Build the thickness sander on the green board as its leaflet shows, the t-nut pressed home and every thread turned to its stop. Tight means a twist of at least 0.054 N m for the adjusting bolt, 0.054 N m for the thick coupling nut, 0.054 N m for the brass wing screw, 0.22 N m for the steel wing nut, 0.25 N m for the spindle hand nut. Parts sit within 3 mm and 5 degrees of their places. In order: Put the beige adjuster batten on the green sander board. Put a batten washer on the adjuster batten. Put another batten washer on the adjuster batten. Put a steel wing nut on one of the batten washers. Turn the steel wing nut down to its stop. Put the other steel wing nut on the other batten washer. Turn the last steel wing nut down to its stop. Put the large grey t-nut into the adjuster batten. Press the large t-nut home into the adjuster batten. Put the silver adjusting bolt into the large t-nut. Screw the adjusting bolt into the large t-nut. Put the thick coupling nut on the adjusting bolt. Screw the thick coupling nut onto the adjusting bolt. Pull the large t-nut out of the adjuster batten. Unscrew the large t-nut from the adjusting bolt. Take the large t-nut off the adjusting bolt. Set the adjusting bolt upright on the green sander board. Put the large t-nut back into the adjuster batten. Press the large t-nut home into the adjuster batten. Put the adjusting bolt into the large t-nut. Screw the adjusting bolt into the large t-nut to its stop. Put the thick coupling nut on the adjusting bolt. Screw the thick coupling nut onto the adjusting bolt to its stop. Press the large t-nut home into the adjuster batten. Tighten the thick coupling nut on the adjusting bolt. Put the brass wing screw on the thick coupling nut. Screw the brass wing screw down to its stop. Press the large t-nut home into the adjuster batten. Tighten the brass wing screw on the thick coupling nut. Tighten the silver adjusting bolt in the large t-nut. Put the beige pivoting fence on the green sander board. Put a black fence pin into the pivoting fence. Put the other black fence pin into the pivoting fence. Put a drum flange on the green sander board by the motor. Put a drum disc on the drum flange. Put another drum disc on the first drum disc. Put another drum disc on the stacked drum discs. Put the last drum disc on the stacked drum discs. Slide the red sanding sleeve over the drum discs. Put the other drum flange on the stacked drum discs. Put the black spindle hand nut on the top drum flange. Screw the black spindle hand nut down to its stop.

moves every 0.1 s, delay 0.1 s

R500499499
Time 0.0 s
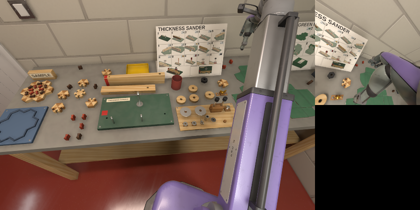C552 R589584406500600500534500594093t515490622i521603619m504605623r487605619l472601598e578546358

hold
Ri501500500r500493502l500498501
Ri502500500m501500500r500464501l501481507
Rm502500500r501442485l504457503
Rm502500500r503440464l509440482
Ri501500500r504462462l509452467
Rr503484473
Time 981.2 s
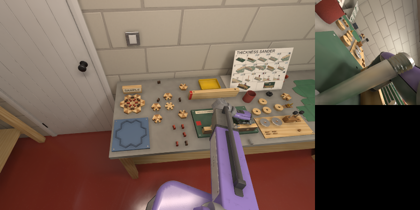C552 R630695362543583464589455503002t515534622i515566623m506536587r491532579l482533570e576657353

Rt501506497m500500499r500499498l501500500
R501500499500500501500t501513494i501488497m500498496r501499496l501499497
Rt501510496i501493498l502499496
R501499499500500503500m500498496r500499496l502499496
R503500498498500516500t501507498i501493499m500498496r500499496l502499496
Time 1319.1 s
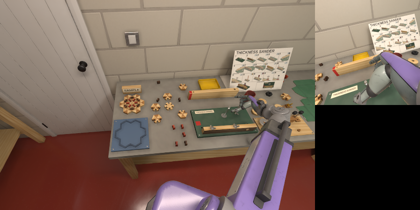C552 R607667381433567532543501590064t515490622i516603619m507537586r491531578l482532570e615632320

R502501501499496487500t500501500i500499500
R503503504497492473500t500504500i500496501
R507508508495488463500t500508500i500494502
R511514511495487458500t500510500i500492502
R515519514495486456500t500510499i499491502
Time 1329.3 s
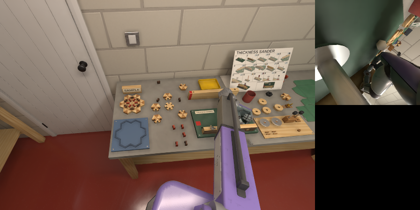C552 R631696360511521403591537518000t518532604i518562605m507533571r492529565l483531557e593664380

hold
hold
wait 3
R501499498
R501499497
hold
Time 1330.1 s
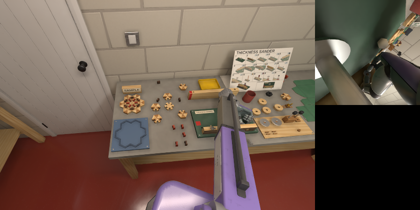C552 R631696359511521403591537518001t517532604i518562605m507533571r492529565l483531557e593664379

hold
hold
R500499498t500501499i501497498r500500499
Rt500500501i500499500r500500499l500500499
Rt500499500i500501500r499500500l499500500
R501499499r499500500l500500501
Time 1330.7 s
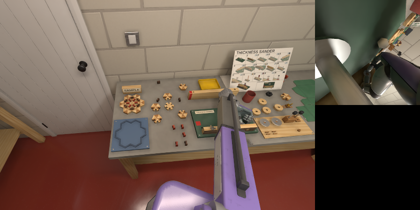C552 R631696359511521403591537518001t517532604i518562605m507533571r492529565l483531557e593664379

Rt500498500i500502500r500501500l501500501
R500500500t500497500r501500500l501500500
R500500502t499494502i499504501
R500499503t499495501
R500499502t500498500i499503500m500500504r499500503l500500502
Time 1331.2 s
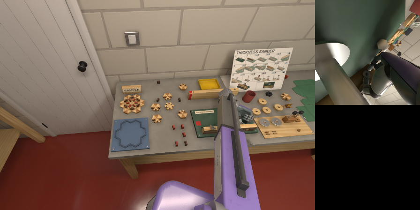C552 R631696360511521403591537518007t517527605i518566605m507533571r492529565l483531557e594664380

Rt501501499m500502508l500499506
Rm500502509r499502509l500501507
Rm500501505l500500507
Rt500501500m500501503r500502506l500502508
R500499503m500501503
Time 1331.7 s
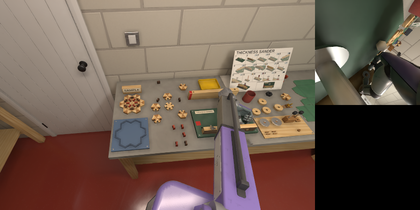C552 R631696360511521403591537518009t517527604i517568605m507534580r491530574l482531565e594664380

R499499510r500501503
R499496514m499501503l500501502
R499490513m499501503l500501502
R500489508
R500493503m500501503l500500501
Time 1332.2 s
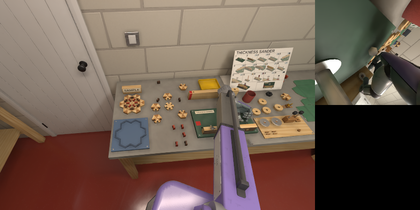C552 R630693365511521403591537518009t517528604i517568605m506536584r491532578l482532570e593663385

hold
hold
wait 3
Rt500497503i499504505
Rt502488512i498515513
Rt500475516i497527513
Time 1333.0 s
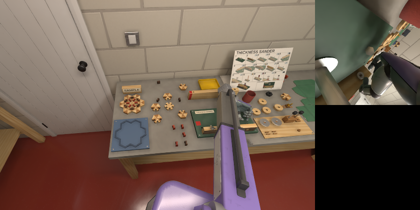C552 R630693366511521403591537518012t517526606i517571609m506536586r491532578l482532570e593661386

Rt498469514i499526508
Rt499476506i501520501
Rt499486501
Rt500494500
Rt498497500
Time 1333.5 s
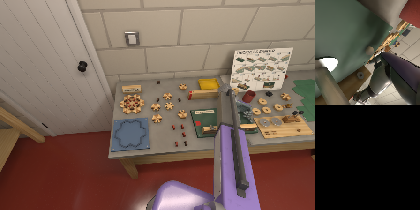C552 R630693366511521403591537518062t517492622i516603619m506536586r491532578l482532570e593661386

R501499499501500499500
R506498502507501494500
R513496505515502489500
R523495509522503484500
R529496510524503482500
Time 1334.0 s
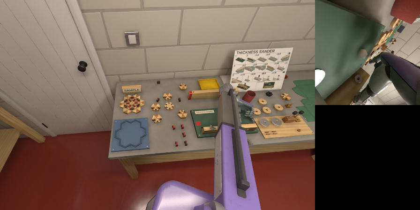C552 R634692368511533406595525520065t515490622i516603619m506536586r491532578l482532570e594660385

R527503506521503484500
R520508499515502489500
R510507497
R504502498503499498500
hold
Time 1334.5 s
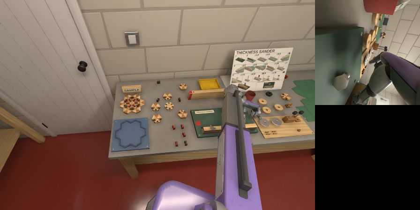C552 R644695370516553417598501520065t515490622i516603619m506536586r491532578l482532570e600658381

hold
hold
R501500495
R502500492499500500500
R503499490
R502499492
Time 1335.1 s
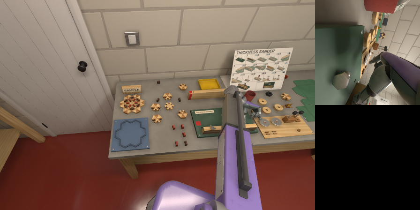C552 R644695368517553417598500521065t515490622i516603619m506536586r491532578l482532570e600659380

R501499493
R500499494
R500499494
R501499494
R501500492
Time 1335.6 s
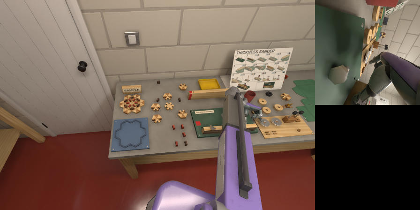C552 R645695366517553417598500521064t516490622i516603619m506536586r491532578l482532570e600659377

R501500491
R500500490t497500500
R500501489500499499500
R500502489t495500499
R501502489t493499499
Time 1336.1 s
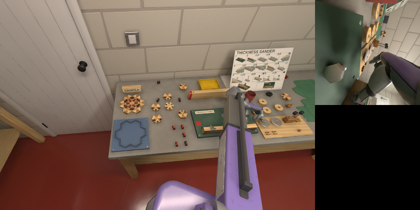C552 R645695364515553417598501518064t519491622i516603619m506536586r491532578l482532570e601658376

R501503489
Rt492500500
R500503490t491500500
Rt490500500
Rt489500500
R500503489t488500500
R500503488t487500500
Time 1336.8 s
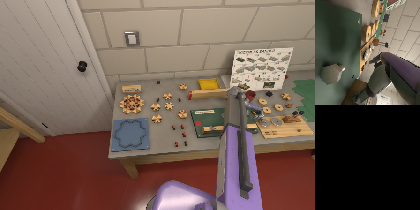C552 R645694363514553417599501517064t519490622i516603619m506536586r491532578l482532570e601657376

R500503487t486500499
hold
Rt484499498
hold
Rt483500498
R500503489t482500498
R500503495t481500498
R499503502t480500499
R498502508t481500498
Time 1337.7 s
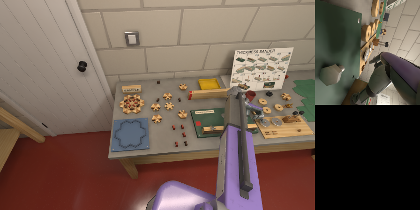C552 R645695364513553417599501516065t518490621i516603619m506536586r491532578l482532570e602657376

R498500512t484500498
R498498512t488500498
R498499509501498501500t497499499
R498500504t511499502
Rt514499502
